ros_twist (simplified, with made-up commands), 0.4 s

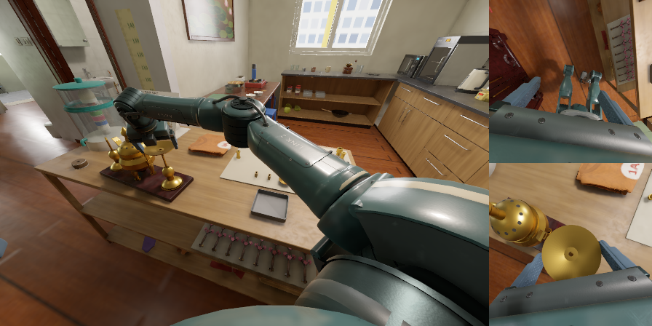R 700 -115 209, 44 -16 -88, -36 -93 0, 103. L 314 160 355, 0 0 -100, 0 -100 0, 110. Base. Head -37 36. Camera 99 -53 516, 65 -49 -59, -60 -80 0

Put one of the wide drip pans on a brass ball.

right_twist: {linear: {x: 0.015, y: -0.004, z: -0.014}, angular: {x: 0.00, y: 0.00, z: 0.00}}
right_gripper: {position: 0.094}
left_twist: {linear: {x: 0.000, y: 0.000, z: 0.000}, angular: {x: 0.00, y: 0.00, z: 0.00}}
left_gripper: {position: 0.110}
cmd_vel: {linear: {x: 0.000, y: 0.000}, angular: {z: 0.000}}
head: {pan: 0.00, tilt: 0.00}
